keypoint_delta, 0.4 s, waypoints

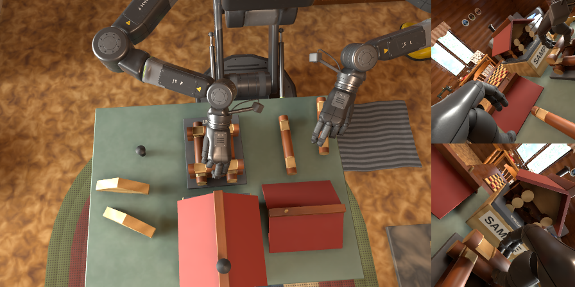R 5 981 307, -19 96 -19, 9 -17 -98, 24, tips 15 27 124, 24 66 125, 6 66 125, -10 42 56, -22 42 51. L 292 917 380, -7 94 -34, 43 33 84, 42, tips 14 -18 124, 24 -75 125, 6 -75 126, -10 -40 66, -21 -39 60. Base. Camera 1850, 0 93 36, 100 0 0

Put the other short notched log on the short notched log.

R503501500496496486494501515t502518495i499490497m500490497r500500500l501499501 L500500500498499496502502504t500501500i500501500m500500500r500500500l500500500 B500500500
